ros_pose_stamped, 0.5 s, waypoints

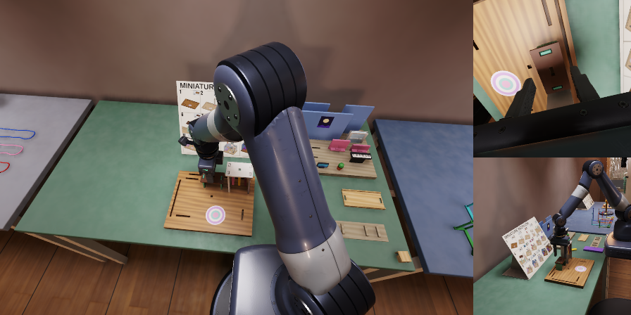R 409 287 110, 0 0 -100, 100 0 0, 54. Base. Head 5 55. Camera 13 162 787, 57 5 -82, 10 -100 0
pose: {position: {x: 0.4086, y: 0.2871, z: 0.1103}, orientation: {x: 0.707, y: 0.708, z: 0.000, w: 0.000}}
gripper: {position: 0.0542}
base: {forward: 0.0000, left: 0.0000, turn_left: 0.000}
head: {pan: 0.095, tilt: 0.964}

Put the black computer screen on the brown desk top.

pose: {position: {x: 0.4251, y: 0.2206, z: 0.1933}, orientation: {x: 0.707, y: 0.708, z: 0.000, w: -0.001}}
base: {forward: 0.0000, left: 0.0000, turn_left: 0.001}
